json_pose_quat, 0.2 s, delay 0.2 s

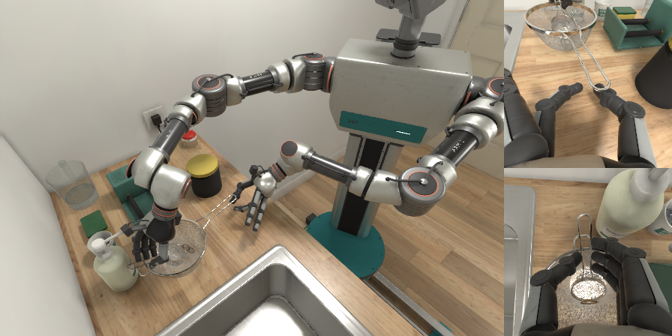R 792 -445 97, 47 -21 -86, -32 -95 6, 12, tips 0 -18 145, 23 13 146, 0 12 146, -23 11 146. L 515 -340 69, 67 -57 -47, -65 -76 0, 14, tips 0 17 145, 23 -102 129, 0 -15 147, -23 -103 129. Base. Camera 996 -1 769, -63 -36 -68, -45 89 -5
{"right": {"position": [0.792, -0.445, 0.097], "rotation": [0.070, 0.952, -0.148, 0.259], "gripper": 0.012, "thumb": [0.000, -0.018, 0.145], "index": [0.023, 0.013, 0.146], "middle": [0.000, 0.012, 0.146], "ring": [-0.023, 0.011, 0.146]}, "left": {"position": [0.515, -0.340, 0.069], "rotation": [0.177, 0.805, -0.295, 0.483], "gripper": 0.014, "thumb": [0.000, 0.017, 0.145], "index": [0.023, -0.102, 0.129], "middle": [0.000, -0.015, 0.147], "ring": [-0.023, -0.103, 0.129]}, "base": [0.000, 0.000, 0.000]}

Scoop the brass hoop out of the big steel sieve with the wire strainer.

{"right": {"position": [0.776, -0.442, 0.102], "rotation": [0.085, 0.929, -0.154, 0.326], "gripper": 0.000, "thumb": [0.000, 0.004, 0.135], "index": [0.023, 0.003, 0.141], "middle": [0.000, -0.001, 0.140], "ring": [-0.023, -0.001, 0.141]}, "left": {"index": [0.023, -0.103, 0.129], "middle": [0.000, -0.016, 0.147]}}
